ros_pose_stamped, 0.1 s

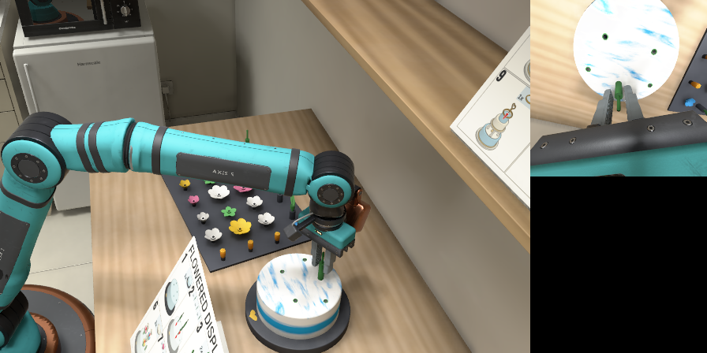R 862 -158 137, 0 0 -100, -66 75 0, 20. Camera 670 -948 982, 7 79 -61, 100 -8 1
pose: {position: {x: 0.8621, y: -0.1582, z: 0.1369}, orientation: {x: -0.356, y: 0.935, z: 0.001, w: 0.003}}
gripper: {position: 0.0203}

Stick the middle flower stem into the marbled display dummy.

pose: {position: {x: 0.8611, y: -0.1553, z: 0.1915}, orientation: {x: -0.356, y: 0.935, z: 0.001, w: 0.003}}
gripper: {position: 0.0323}
